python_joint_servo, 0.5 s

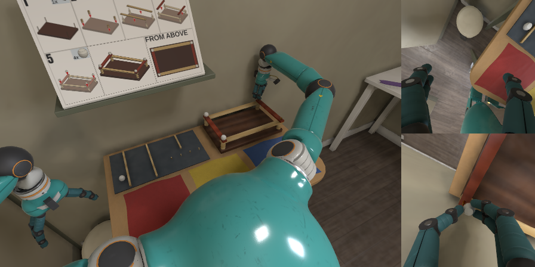R joints 83 95 -50 68 -88 92 68, 523 -595 120, 7 -8 -99, -32 94 -10, 13, tips 0 -16 145, 12 13 146, -12 15 147. L joints 104 114 -55 134 -61 94 -20, 332 329 184, 0 -1 -100, 34 -94 1, 126, tips 0 75 145, 12 -74 147, -12 -74 147. Torso joints 379. Base. Camera -74 147 719, 61 -38 -69, -55 -84 -3
right.servo_j([1.454, 1.653, -0.865, 1.191, -1.544, 1.609, 1.183])
right.gripper.move(0.013)
right.move_thumb(0.000, -0.016, 0.145)
right.move_index(0.012, 0.013, 0.146)
right.move_middle(-0.012, 0.015, 0.147)
left.servo_j([1.823, 1.992, -0.952, 2.343, -1.072, 1.639, -0.354])
left.gripper.move(0.126)
left.move_thumb(0.000, 0.075, 0.145)
left.move_index(0.012, -0.074, 0.147)
left.move_middle(-0.012, -0.074, 0.147)
torso.move(0.379)
base.move(0.000, 0.000, 0.000)

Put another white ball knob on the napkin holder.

right.servo_j([1.467, 1.625, -0.868, 1.115, -1.567, 1.611, 1.130])
right.gripper.move(0.000)
right.move_thumb(0.000, -0.009, 0.143)
right.move_index(0.012, 0.008, 0.145)
right.move_middle(-0.012, 0.008, 0.144)
